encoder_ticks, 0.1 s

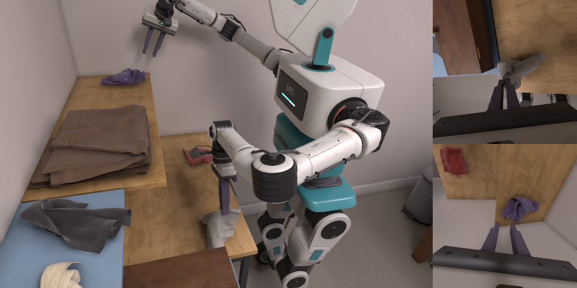R joints 119 51 -89 73 -106 104 -73, 576 -455 1248, 37 -33 -87, 93 5 37, 30. L joints 88 26 -102 111 -98 98 89, 378 152 908, 0 33 -94, 5 -94 -33, 9. Torso joints 402. Base. Camera 546 756 1575, -18 -81 -55, -98 20 3
3401,2623,1039,2881,839,3230,1214,30,3048,2341,892,3310,935,3166,3058,9,402,0,0,2048

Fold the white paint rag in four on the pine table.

3401,2623,1039,2880,839,3230,1214,30,3045,2346,874,3316,927,3181,3061,4,402,0,0,2048
